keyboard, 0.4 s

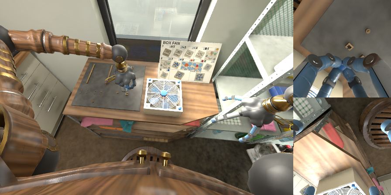R 449 606 222, -14 99 10, -98 -12 -16, 195, tips 0 -110 179, 109 0 179, 0 109 179, -109 0 179. L -133 685 470, 0 100 1, -99 0 13, 11, tips 0 15 178, 16 0 178, 0 -15 177, -15 0 178. Base. Head 6 60. Camera 819, 0 87 50, 100 0 0

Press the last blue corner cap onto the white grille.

L> d83 r24 s76 x11
